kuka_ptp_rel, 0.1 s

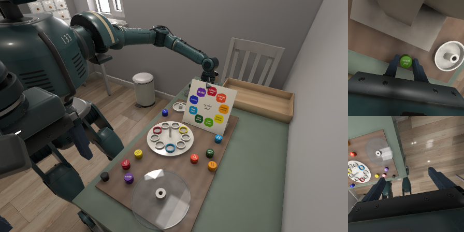R joints 116 47 -91 98 -69 105 -126, 438 -221 338, 0 0 -100, 0 -100 0, 110. L joints 52 75 -66 85 93 -73 -74, 432 453 35, 3 -20 -98, -99 -16 0, 35. Torso joints 369. Base. Camera 653 -244 566, -38 67 -64, 87 49 0

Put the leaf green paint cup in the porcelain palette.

L: GRIP(26.0)
